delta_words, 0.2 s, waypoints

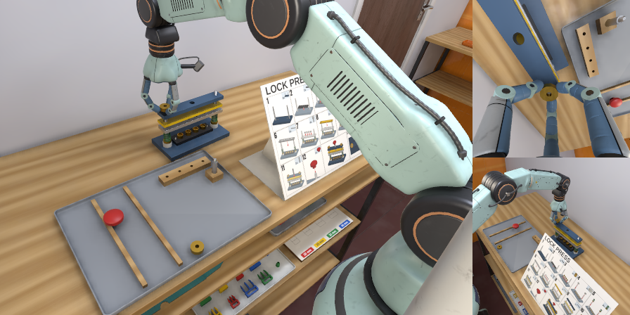R -151 461 746, 0 100 0, -27 0 -96, 24, tips 0 -23 146, 14 9 146, -17 11 146. Base. Camera 612, 6 64 77, 100 -9 0

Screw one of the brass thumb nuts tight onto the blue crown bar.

R right 0 cw 27 close 15t500511496i486493492m513491493 B500500500
